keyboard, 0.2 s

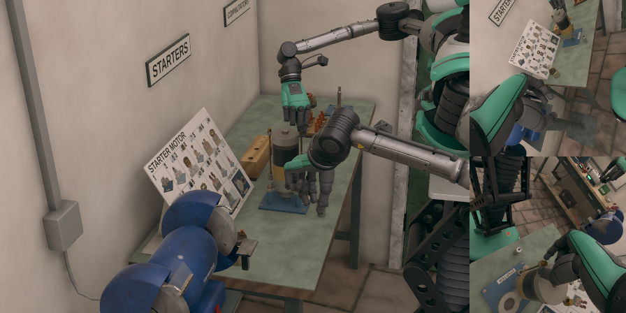R 152 714 1629, 0 100 0, 15 0 -99, 7, tips 16 31 125, 15 62 126, 6 43 71, -10 42 62, -22 40 55. L 123 613 1046, 0 100 1, 38 1 -92, 24, tips 15 -27 124, 23 -67 125, 6 -66 125, -10 -41 66, -21 -39 60. Base. Camera 956, -2 44 90, 100 5 0

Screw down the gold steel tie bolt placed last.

R> q20 middle 0 0 1 ring 0 -1 2 little 0 0 1
